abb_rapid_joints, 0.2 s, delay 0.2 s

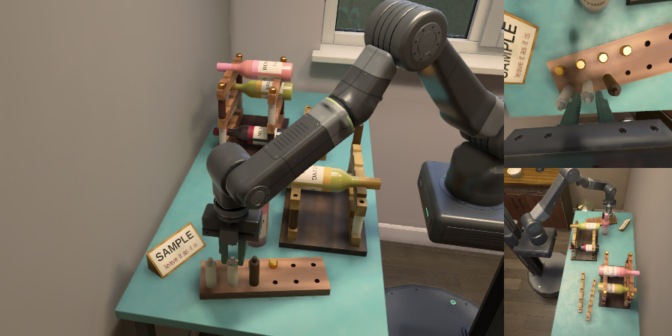R joints -38 61 59 0 61 -54, 606 346 97, 0 0 -100, -100 -4 0, 24. Torso joints 485. Base. Camera 452 985 757, 15 -82 -55, -98 -19 1
MoveAbsJ [-38.2,60.5,58.6,-0.3,60.7,-54.0], vmax, fine, tool0;
g_MoveTo 23.6;
Set_torso [485.3];
Set_base [0.0,0.0,0.0];

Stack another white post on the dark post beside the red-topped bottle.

MoveAbsJ [-38.2,60.6,58.4,-0.3,61.0,-54.0], vmax, fine, tool0;
g_MoveTo 0.0;
Set_base [-0.1,0.2,0.0];
